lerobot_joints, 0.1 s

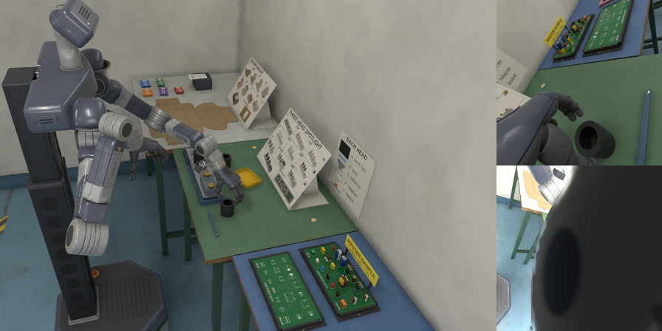R joints 98 64 -30 141 126 -108 0, 211 -232 367, 0 0 -100, 68 73 1, 96, tips 15 -12 123, 21 106 124, 4 106 125, -13 107 122, -28 104 102. L joints 1 49 -69 66 36 -53 15, 528 -116 78, 0 0 -100, -71 70 0, 65, tips 14 -6 125, 23 -86 125, 6 -87 125, -10 -40 66, -21 -39 60. Torso joints 658. Base. Camera 161 -1283 1106, 29 77 -57, 95 -31 7
{"right_j1.pos": 98.1, "right_j2.pos": 64.4, "right_j3.pos": -30.4, "right_j4.pos": 141.2, "right_j5.pos": 125.8, "right_j6.pos": -108.1, "right_j7.pos": 0.3, "right_grip.pos": 100, "right_thumb_x.pos": 15.0, "right_thumb_y.pos": -12.1, "right_thumb_z.pos": 123.0, "right_index_x.pos": 21.1, "right_index_y.pos": 105.7, "right_index_z.pos": 124.2, "right_middle_x.pos": 4.0, "right_middle_y.pos": 106.3, "right_middle_z.pos": 125.3, "right_ring_x.pos": -12.5, "right_ring_y.pos": 106.7, "right_ring_z.pos": 121.6, "right_little_x.pos": -28.1, "right_little_y.pos": 104.4, "right_little_z.pos": 102.2, "left_j1.pos": 1.4, "left_j2.pos": 49.5, "left_j3.pos": -68.8, "left_j4.pos": 65.5, "left_j5.pos": 36.1, "left_j6.pos": -52.9, "left_j7.pos": 15.0, "left_grip.pos": 68, "left_thumb_x.pos": 14.4, "left_thumb_y.pos": -6.5, "left_thumb_z.pos": 124.6, "left_index_x.pos": 23.4, "left_index_y.pos": -86.3, "left_index_z.pos": 125.4, "left_middle_x.pos": 6.2, "left_middle_y.pos": -87.0, "left_middle_z.pos": 125.3, "left_ring_x.pos": -9.8, "left_ring_y.pos": -40.0, "left_ring_z.pos": 66.2, "left_little_x.pos": -21.5, "left_little_y.pos": -38.7, "left_little_z.pos": 59.5, "t1.pos": 658.1, "forward.pos": 0.0, "left.pos": 0.0, "turn_left.pos": 0.0}

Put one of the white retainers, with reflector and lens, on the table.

{"right_j1.pos": 98.1, "right_j2.pos": 64.4, "right_j3.pos": -30.4, "right_j4.pos": 141.2, "right_j5.pos": 125.8, "right_j6.pos": -108.1, "right_j7.pos": 0.3, "right_grip.pos": 100, "right_thumb_x.pos": 14.9, "right_thumb_y.pos": -12.0, "right_thumb_z.pos": 123.1, "right_index_x.pos": 21.1, "right_index_y.pos": 105.6, "right_index_z.pos": 124.3, "right_middle_x.pos": 3.9, "right_middle_y.pos": 106.3, "right_middle_z.pos": 125.3, "right_ring_x.pos": -12.6, "right_ring_y.pos": 106.7, "right_ring_z.pos": 121.6, "right_little_x.pos": -28.2, "right_little_y.pos": 104.3, "right_little_z.pos": 102.2, "left_j1.pos": 1.7, "left_j2.pos": 49.9, "left_j3.pos": -68.6, "left_j4.pos": 66.4, "left_j5.pos": 36.5, "left_j6.pos": -54.0, "left_j7.pos": 15.1, "left_grip.pos": 68, "left_thumb_x.pos": 14.8, "left_thumb_y.pos": -6.7, "left_thumb_z.pos": 124.6, "left_index_x.pos": 23.4, "left_index_y.pos": -86.5, "left_index_z.pos": 125.4, "left_middle_x.pos": 6.2, "left_middle_y.pos": -87.2, "left_middle_z.pos": 125.3, "left_ring_x.pos": -9.9, "left_ring_y.pos": -40.0, "left_ring_z.pos": 65.9, "left_little_x.pos": -21.1, "left_little_y.pos": -39.1, "left_little_z.pos": 59.2, "t1.pos": 658.1, "forward.pos": 0.0, "left.pos": 0.0, "turn_left.pos": 0.0}
